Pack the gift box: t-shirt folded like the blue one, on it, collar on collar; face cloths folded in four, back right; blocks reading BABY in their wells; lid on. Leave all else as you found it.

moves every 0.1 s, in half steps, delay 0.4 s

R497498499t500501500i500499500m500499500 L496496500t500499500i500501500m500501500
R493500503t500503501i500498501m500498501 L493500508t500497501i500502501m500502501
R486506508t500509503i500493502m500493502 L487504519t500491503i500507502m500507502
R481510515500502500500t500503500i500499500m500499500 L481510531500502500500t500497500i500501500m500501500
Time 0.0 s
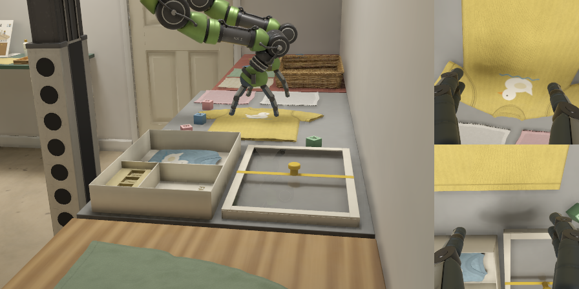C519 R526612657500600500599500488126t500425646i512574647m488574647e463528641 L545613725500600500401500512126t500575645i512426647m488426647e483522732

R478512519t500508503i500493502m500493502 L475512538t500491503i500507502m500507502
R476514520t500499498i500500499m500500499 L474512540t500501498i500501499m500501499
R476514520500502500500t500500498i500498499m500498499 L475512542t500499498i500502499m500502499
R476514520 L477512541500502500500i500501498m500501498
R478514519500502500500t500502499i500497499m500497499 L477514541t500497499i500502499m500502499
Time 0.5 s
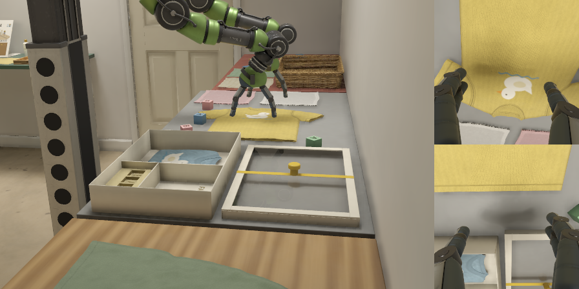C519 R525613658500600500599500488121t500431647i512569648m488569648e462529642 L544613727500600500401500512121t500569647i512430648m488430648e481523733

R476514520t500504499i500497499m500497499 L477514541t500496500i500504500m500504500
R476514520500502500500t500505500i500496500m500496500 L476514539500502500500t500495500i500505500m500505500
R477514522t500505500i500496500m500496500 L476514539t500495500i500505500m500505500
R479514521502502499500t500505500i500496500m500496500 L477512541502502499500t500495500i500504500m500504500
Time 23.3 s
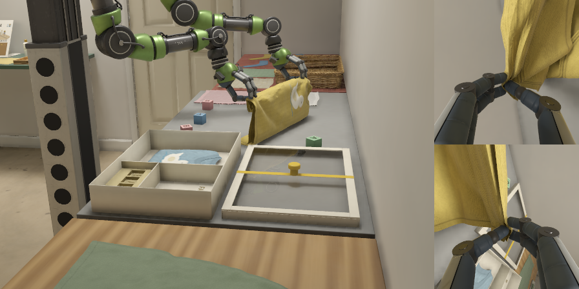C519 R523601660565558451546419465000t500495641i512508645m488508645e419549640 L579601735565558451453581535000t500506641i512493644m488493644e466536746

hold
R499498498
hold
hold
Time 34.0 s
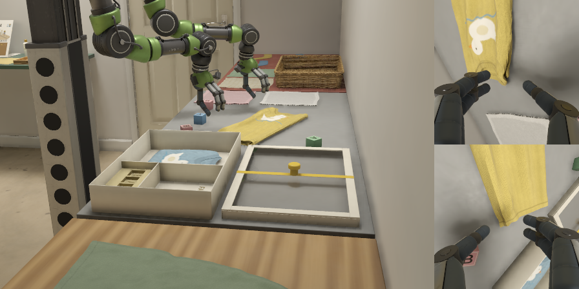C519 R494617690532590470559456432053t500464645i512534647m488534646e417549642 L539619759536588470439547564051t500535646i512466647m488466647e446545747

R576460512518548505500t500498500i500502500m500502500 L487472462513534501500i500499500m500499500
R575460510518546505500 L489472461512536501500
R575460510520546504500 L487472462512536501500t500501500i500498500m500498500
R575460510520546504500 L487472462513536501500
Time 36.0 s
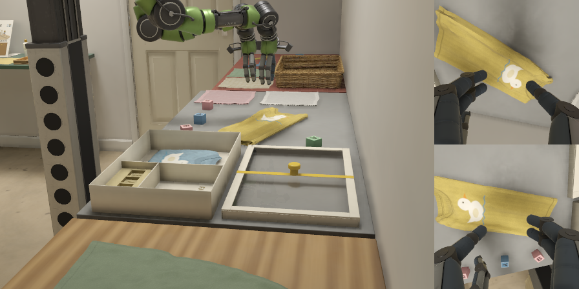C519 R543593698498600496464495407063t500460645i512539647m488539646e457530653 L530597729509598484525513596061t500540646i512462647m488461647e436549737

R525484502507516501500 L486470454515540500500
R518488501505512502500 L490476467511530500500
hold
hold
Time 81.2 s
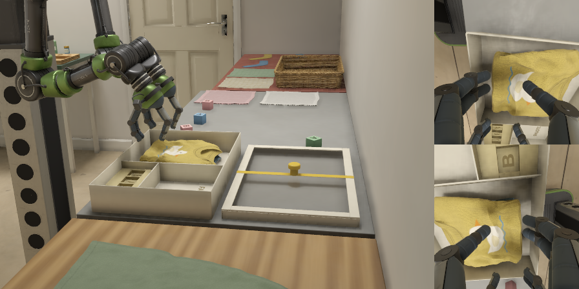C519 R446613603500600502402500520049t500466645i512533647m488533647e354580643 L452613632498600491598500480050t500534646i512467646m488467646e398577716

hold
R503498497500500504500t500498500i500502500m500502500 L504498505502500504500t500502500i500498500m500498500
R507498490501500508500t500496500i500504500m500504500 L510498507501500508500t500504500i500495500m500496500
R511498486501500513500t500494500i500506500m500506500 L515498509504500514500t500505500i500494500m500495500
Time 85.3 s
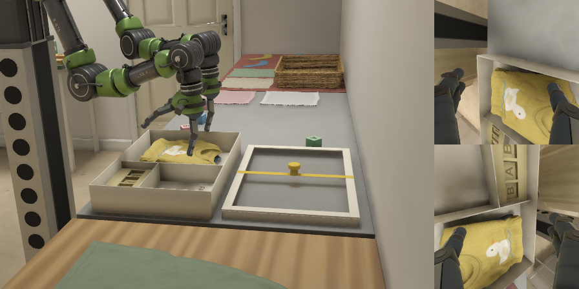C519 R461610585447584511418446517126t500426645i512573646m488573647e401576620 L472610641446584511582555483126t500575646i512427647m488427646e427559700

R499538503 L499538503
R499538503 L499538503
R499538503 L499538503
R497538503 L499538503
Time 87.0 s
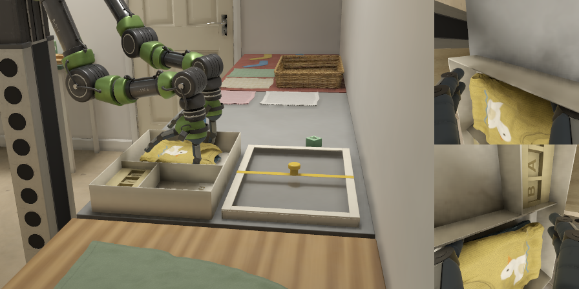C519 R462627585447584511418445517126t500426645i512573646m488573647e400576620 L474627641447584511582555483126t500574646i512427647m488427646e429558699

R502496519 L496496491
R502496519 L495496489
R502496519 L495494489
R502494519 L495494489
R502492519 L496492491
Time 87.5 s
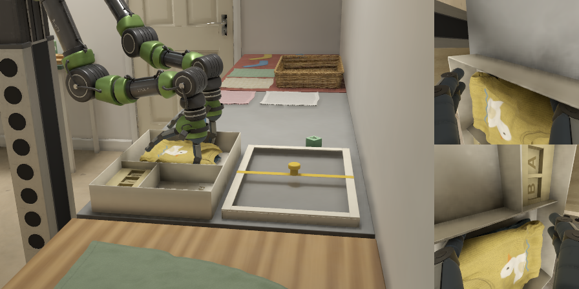C519 R463627586447584511418445517126t500426645i512573646m488573647e400576621 L473627640446584511582555484126t500574646i512427647m488427646e429557699

R502492519 L496492491
R501490517 L497490493
R501490517 L497490493
R501490517 L497490493
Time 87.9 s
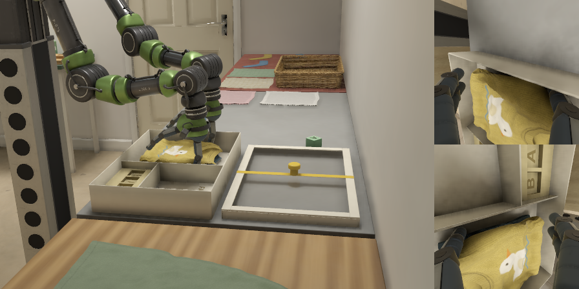C519 R463627588447584511418445517126t500426645i512573646m488573647e400577621 L473626638446584511582555483126t500574646i512427647m488427646e429556697

R501490517 L496490491
R502490519 L495490489
R502490519 L495490489
R502490519 L495490489
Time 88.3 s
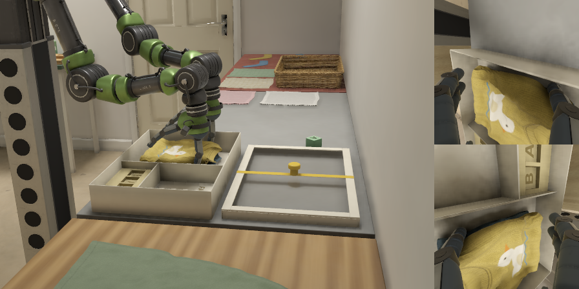C519 R464625591447584511418446517126t500426645i512573646m488573647e399577622 L473625636446584511582555483126t500574646i512427647m488427646e429555696

hold
L496496495t500499500
L497498499
hold
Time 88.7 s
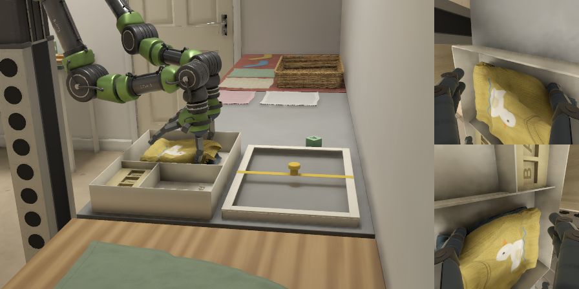C519 R464624594447584511418446517126t500426645i512573646m488573647e399577623 L472624635447584511582555484126t500574646i512427647m488427646e430554695

hold
hold
hold
Lt500501499
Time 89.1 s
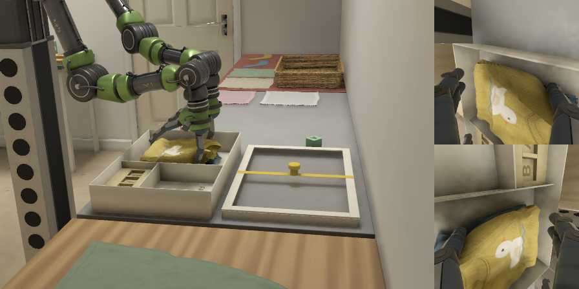C519 R464624595447584511418445517126t500426645i512573646m488573647e399577623 L472624634446584511582555484126t500573646i512427647m488427646e430553694

hold
R497496499 L498496505t500501500
R497496493 L500494511
R495494489 L500494515
R495492485 L502492519
R495488485 L500490520
R496484486 L500486515
R495482489 L499482513
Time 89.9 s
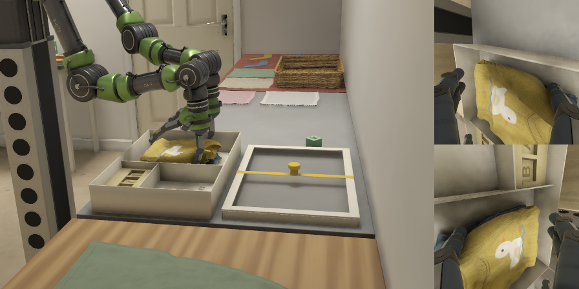C519 R464623594447584511418445517126t500426645i512573646m488573647e399577623 L472623634447584511582554483126t500575645i512427647m488427646e430554694

R495482489 L500482511
R496480491 L500480511
R496480491 L500480511
R497484493 L500484509
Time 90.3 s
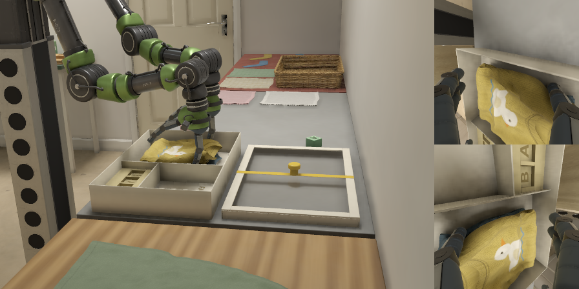C519 R464622592447584511418445517126t500426645i512573646m488573647e400577622 L473622636447584511582554483126t500575645i512427647m488427646e429556696

L499488507
R497494499
hold
hold
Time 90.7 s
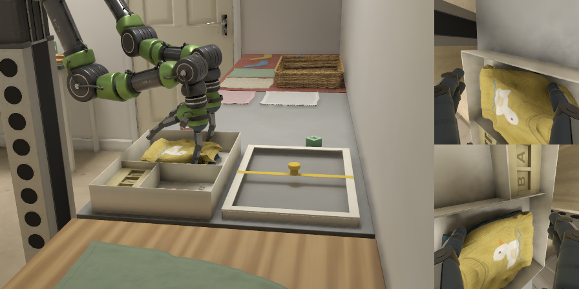C519 R463619590447584511418446517126t500426645i512573646m488573647e400576622 L473619638447584511582554483126t500575645i512427647m488427646e429557697

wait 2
R498480501 L499482503
R497464499 L499464503
R498450496 L500450504
R497444497 L498444505
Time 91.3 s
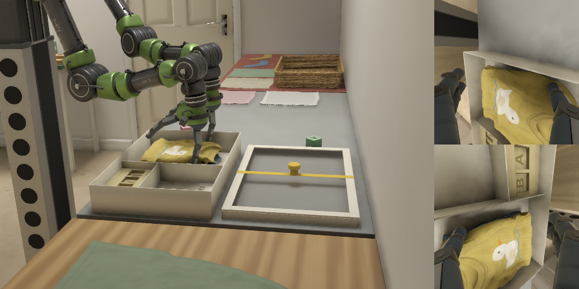C519 R463618589447584511418445517126t500426645i512573646m488573647e400576621 L473618638446584511582555483126t500575645i512427647m488427646e428557698

R498442496 L498444505
R498440496 L498442505
R498440496 L498442505
R497444497 L498444505
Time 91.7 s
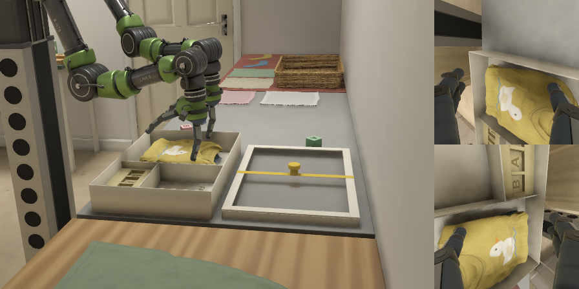C519 R463614589447584511418446517126t500426645i512573646m488573647e401576621 L473613638447584511582554483126t500575645i512427647m488427646e428557698

R497460499 L497458503
R497476499
R498488501
L499496503
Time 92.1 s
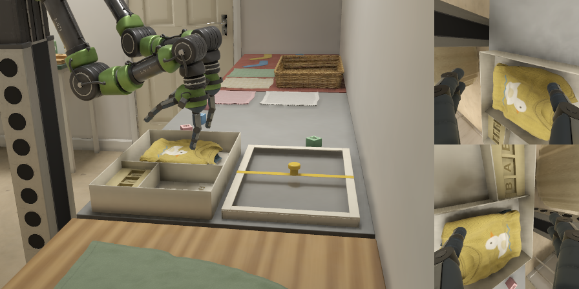C519 R463605588447584511418446517126t500426645i512573646m488573647e403575620 L473605639447584510582554483126t500575645i512427647m488427646e428557698

hold
hold
R494510501 L495510504
R488520499 L493520508
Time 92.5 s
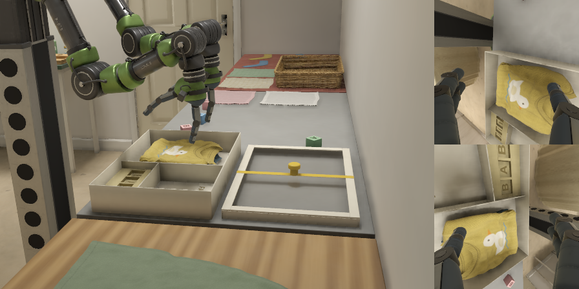C519 R463601587447584511418446517126t500426645i512573646m488573647e404575619 L473601639447584511582554483126t500575645i512427647m488427646e429557698

R486530498 L489530509
R485532496 L488532512
R485534496 L486534513
R485536496 L486536513
R483536497 L488536512
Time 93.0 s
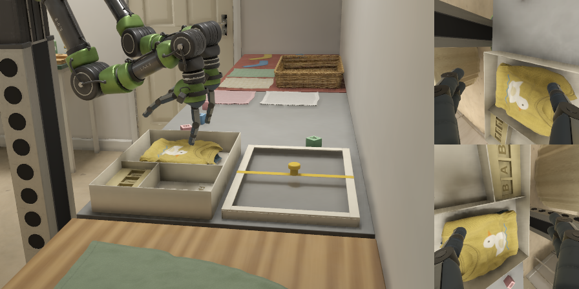C519 R462603587447584511418445517126t500426645i512573646m488573647e404575619 L473603639446584511582555483126t500575645i512427647m488427646e429557698

R485536496 L487536510
R488538497 L491538509
R493540499 L494540505
R496542502 L497542503
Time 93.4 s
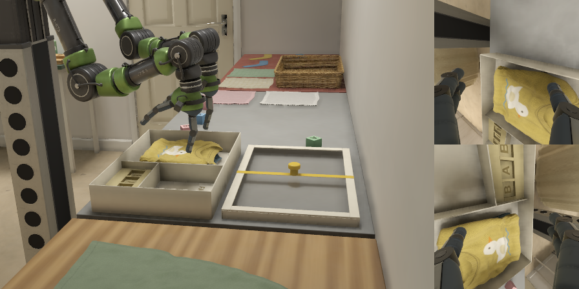C519 R460608586446584511418445517126t500426645i512573646m488573647e401576620 L471608641446584511582555483126t500575645i512427647m488427646e427559700

R499544503 L499544503
R499544503 L499546503
R499544503 L499546503
R497544503 L497546503
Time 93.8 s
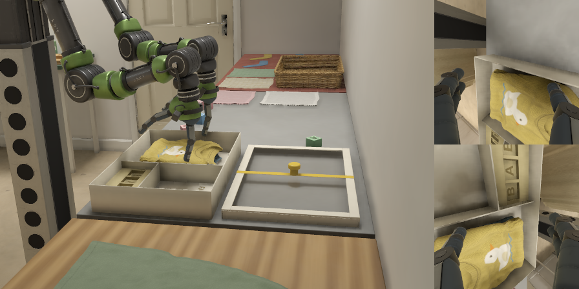C519 R459614585446584511418445517126t500426645i512573646m488573647e399577621 L470614642446584511582555483126t500575645i512427647m488427646e425561701

R497542503 L497542503
R496532502 L497530503
hold
R498506501 L498506501
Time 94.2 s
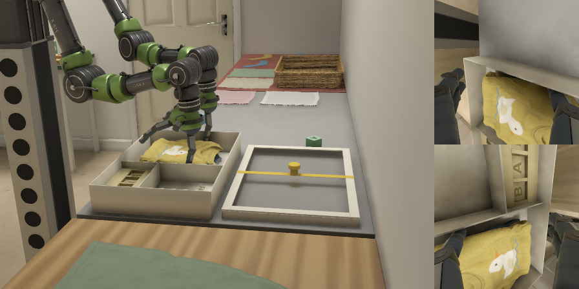C519 R459622585446584511418445517126t500426645i512573646m488573647e398577621 L470622642446584511582555484126t500575645i512427647m488427646e425561701

hold
hold
hold
R500498509 L497498499
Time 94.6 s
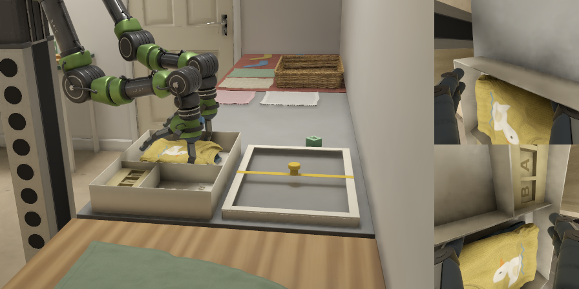C519 R459627585446584511418445517126t500426645i512573646m488573647e397577621 L470626642446584511582555483126t500575645i512427647m488427646e425561701

R501496513 L498496495
R501496517 L496496491
R502496519 L498496490
R502496519 L495496489
R502494519 L495496489
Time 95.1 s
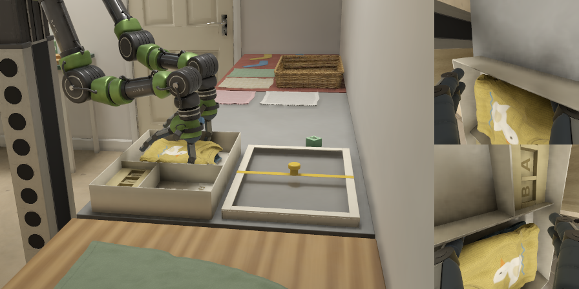C519 R459627586447584511418445517126t500426645i512573646m488573647e397578622 L470627642446584511582555483126t500575645i512427647m488427646e425561701

R503492521502496499500 L495492489498500501500
R503488521506494499500 L496488486496500500500
R503486521510492498500 L495486485494500501500
R502484519512492497500 L494484483494500501500
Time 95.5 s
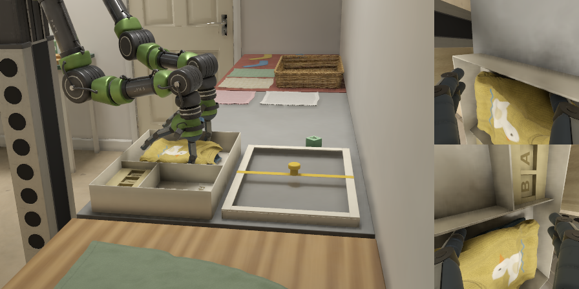C519 R459626588447584511418445517126t500426645i512573646m488573647e396578622 L470626640447584511582555483126t500575645i512427647m488427646e426560700

R502486519512492497500 L494486481494500501500
R502490519512494497500 L494488481494500501500
R502492519510494498500 L494492481494500501500
R502494519510494498500 L494492481494500501500
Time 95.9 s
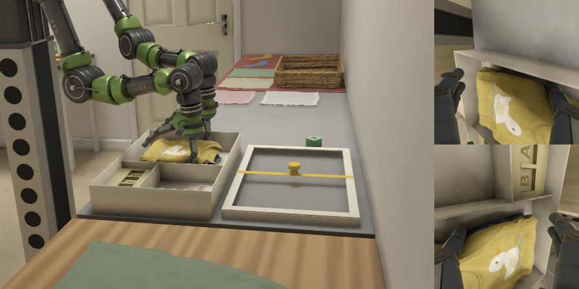C519 R460625591447584511417445513126t500426645i512573646m488573647e397578623 L469625638446584509582554483126t500575645i512427647m488427646e426559699

R502494519510492498500 L493494479492500501500t500499500
R502494519510492498500 L494494481
R500496515508494499500 L496496486
R500496509 L497496493
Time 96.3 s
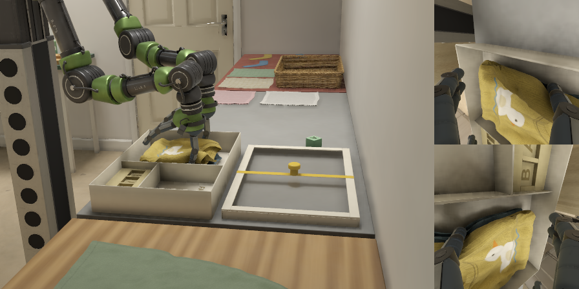C519 R460624594447584515416446507126t500426645i512573646m488573647e397578623 L469623634446584507582554481126t500575645i512427647m488427646e426559698

L497496499498500501500
L498498501
hold
Lt500501500
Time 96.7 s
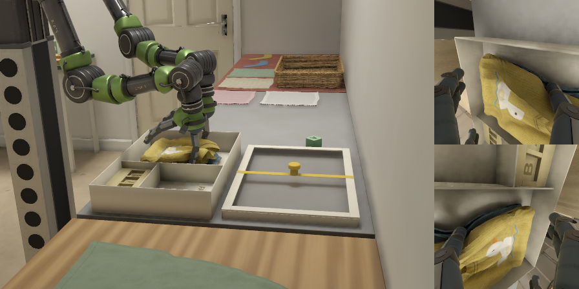C519 R461623596448584517415447501126t500426645i512573646m488573647e397578623 L468623631445584504581554479126t500574646i512427647m488427646e426558697

hold
hold
Rt500499500
hold
R497498499498502501500 L498498505
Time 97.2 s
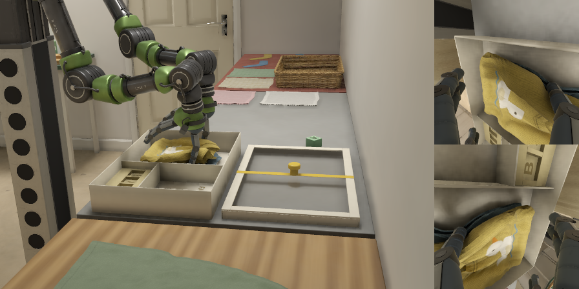C519 R461623596448583517415447500126t500426645i512573646m488573647e397578623 L468623631445583504581554479126t500575645i512427647m488427646e427557697

R498500495496504500500 L499500513502500499500
R496500491492506501500 L500502520504500498500
R494502487490506502500t500501500 L502502523506500499500
R493502485488506503500 L502502523506500499500
R493502485488506503500 L503502525506500499500
R495502485488508503500 L503502525506500499500
R494500483487508501500 L503502525505500498500
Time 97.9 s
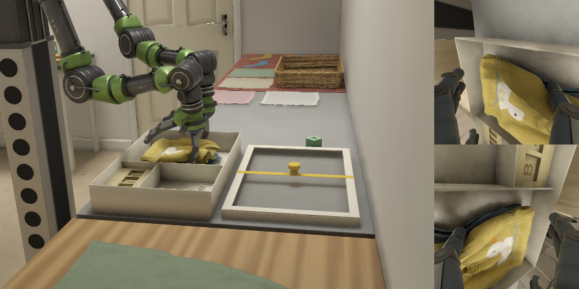C519 R461623596448584517415447502126t500425645i512573646m488573647e397578623 L468623632445584504581554479126t500575645i512427647m488427646e426558697

R494500483487508501500 L503500525505500498500
R494498481487508501500 L503500525505500498500
R494496483 L503496521506500499500
R495490485 L501492517
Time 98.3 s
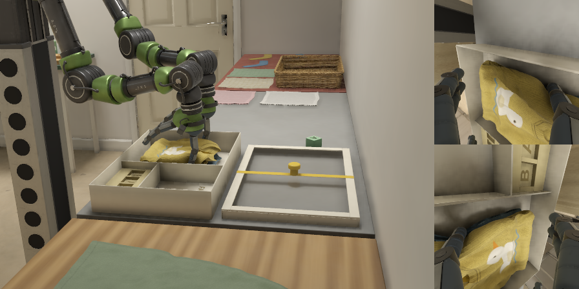C519 R460624593447584514416446508126t500426646i512573646m488573647e397578623 L469623635446584507582555481126t500575645i512427647m488427646e426559698

R497484488 L501486513
R498480490 L500482511
R496480491 L500480511
R496480491 L499480512
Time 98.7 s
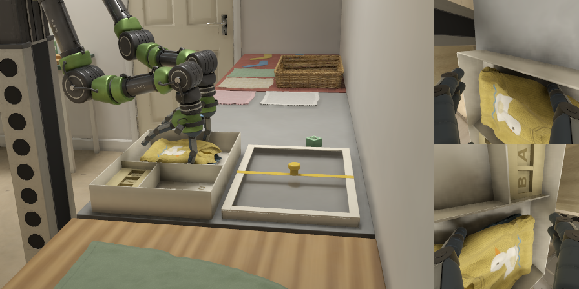C519 R459624590447584511417445515126t500426646i512573646m488573647e397578623 L469624638446584509582554483126t500575645i512427647m488427646e426560700

R495484494 L500482509
R496488495
hold
hold
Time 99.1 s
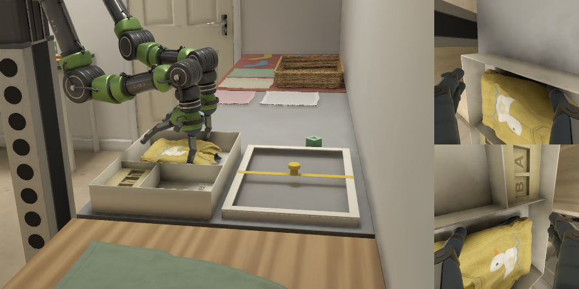C519 R459622588447584511418446516126t500426646i512573646m488573647e397578622 L470622640446584510582555484126t500575645i512427647m488427646e426560700

hold
R499498503
hold
R499488503 L496488502
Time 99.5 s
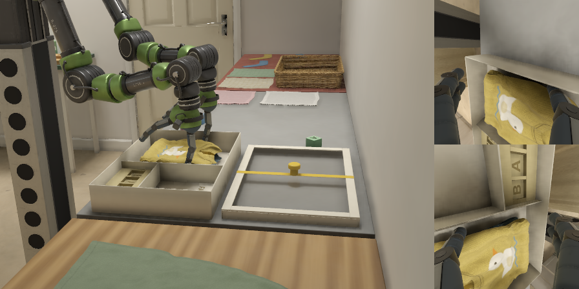C519 R459620587447584511418445516126t500426646i512573646m488573647e397577622 L470620641446584511582555484126t500575645i512427647m488427646e426561701

R499470503 L496470502
R499452503 L497454499
R499442503 L497442499
R498438505 L497438499
R498438505 L498438501
R500438504 L498438501
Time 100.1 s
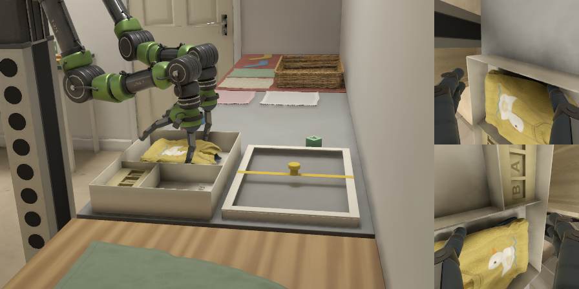C519 R459618587447584511418445516126t500426646i512573646m488573647e398577621 L470618641446584511582555484126t500575645i512427647m488427646e425561701

R499438503 L498438501
R499448503 L498450501
L496468502
hold
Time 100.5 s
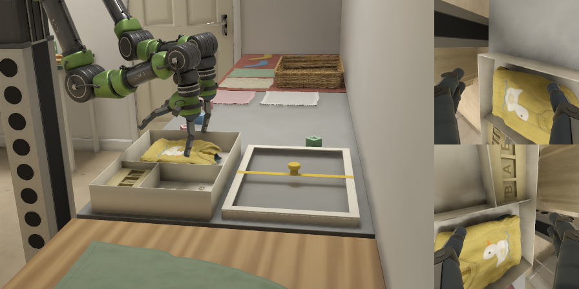C519 R459610587447584510418446516126t500426646i512573646m488573647e399577621 L470609641446584510582555484126t500575645i512427647m488427646e426560700

hold
L499496503
hold
hold
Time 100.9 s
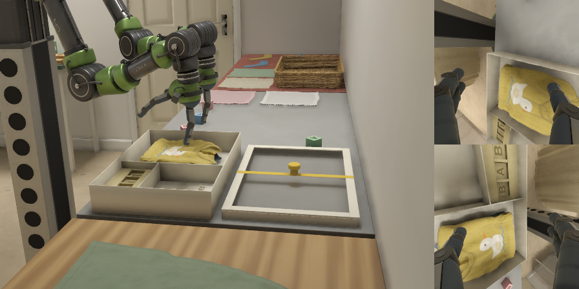C519 R459602587447584510418446516126t500426646i512573646m488573647e401576620 L470602640446584510582555484126t500575645i512427647m488427646e426559700

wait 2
B500503500
B501509499
B501516499
B502523498
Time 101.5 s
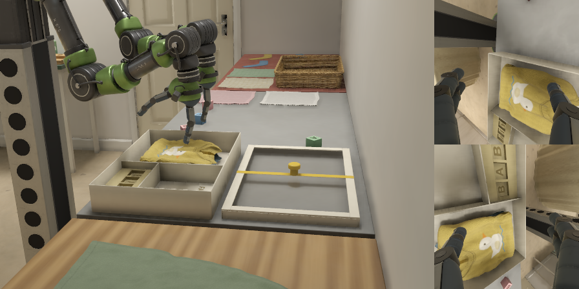C519 R459601587446584511418445516126t500426646i512573646m488573647e402576620 L470601640446584511582555484126t500575645i512427647m488427646e426559699

B502529498
R498496505 B503534497
B503539497
B504545497
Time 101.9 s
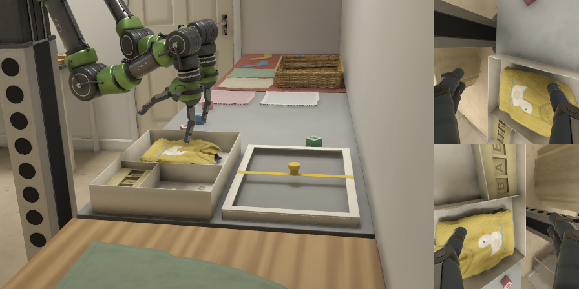C519 R459601591447584511418445516126t500426646i512573646m488573647e402576623 L470601644446584511582555484126t500575645i512427647m488427646e427559703

B504550497
B504554496
B504558495
B505563495
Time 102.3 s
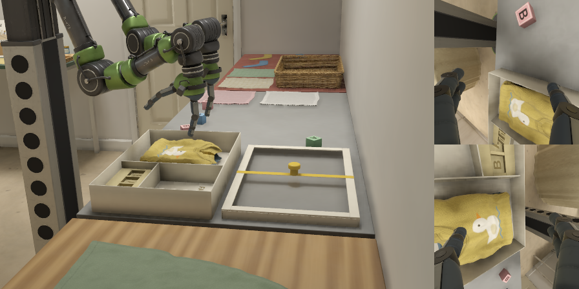C519 R462601605447584511418445517126t500426646i512573646m488573647e404576636 L473601658446584511582555483126t500575645i512427647m488427646e430559716

B505567495
B506569495
B506571495
B506573495
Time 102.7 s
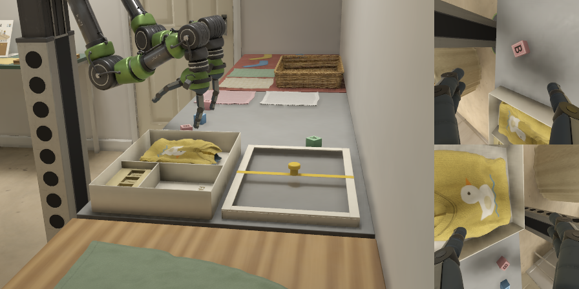C519 R465601627447584512418445518126t500426646i512573646m488573647e408576657 L477601680446584512582555482126t500575645i512427647m488427646e435559737

B505575495
B506576494
B506576494
B506576494
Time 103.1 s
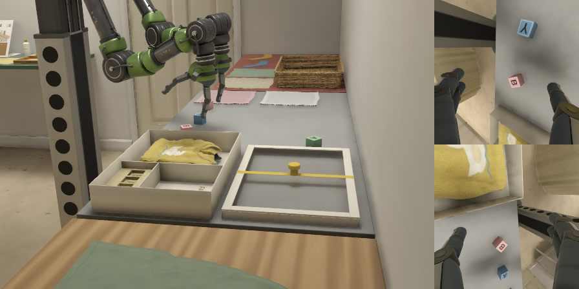C519 R470601650447584512418445519126t500426646i512573646m488573647e414576685 L482601703447584512581555481126t500575645i512427647m488427646e441559764

B506575495
B506574495
B506572495
B506570495
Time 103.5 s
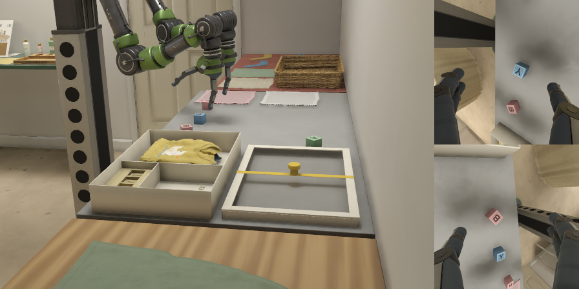C519 R475601680447584513419446521126t500426646i512573646m488573647e420576715 L489601732447584513581555480126t500575645i512427647m488427646e449559794

B506568495
B505564495
B504560495
B504556496
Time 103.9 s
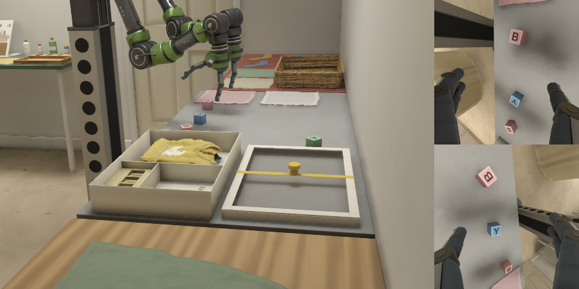C519 R482601709447584514419445522126t500426646i512573646m488573647e427576745 L496601761447584514581555478126t500575645i512427647m488427646e457559823

B504552496
B504547496
B503541497
B503536498
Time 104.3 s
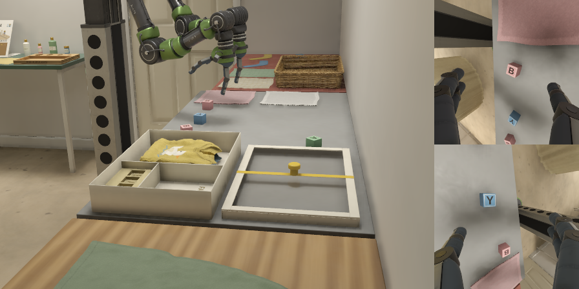C519 R488601736448584515419445523126t500426646i512573646m488573647e433576771 L503601789447584515580555477126t500575645i512427647m488427646e464559848

B502530498
B502524498
B501518498
B501512499
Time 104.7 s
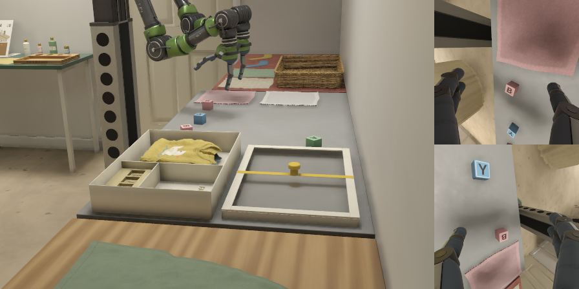C519 R492601754448584515420445524126t500426646i512573646m488573647e438576790 L508601806447584515580555476126t500575645i512427647m488427646e470559867

B501506500
hold
hold
hold
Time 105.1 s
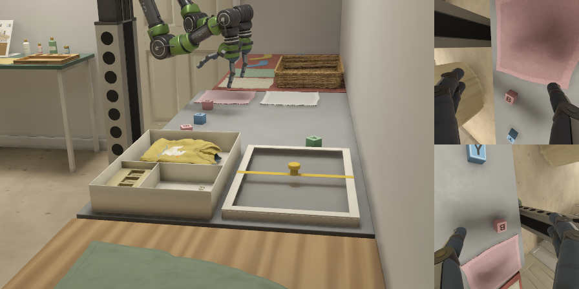C519 R494601763448584516420445524126t500426646i512573646m488573647e440576800 L510601815447584516580555476126t500575645i512427647m488427646e473559877

hold
hold
hold
hold
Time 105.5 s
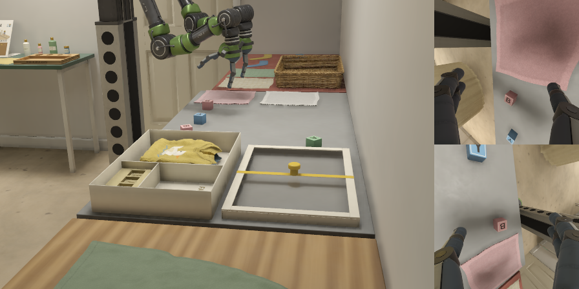C519 R495601763448584516420445524126t500426646i512573646m488573647e441576801 L511601815447584516580555476126t500575645i512427647m488427646e474559878

hold
hold
R500500515500498496500t500501500i500499500m500499500 L497500512498500496500t500499500i500501500m500501500
R500500529499496492500t500506502i500495502m500495502 L497502523499498492500t500494502i500505502m500505502
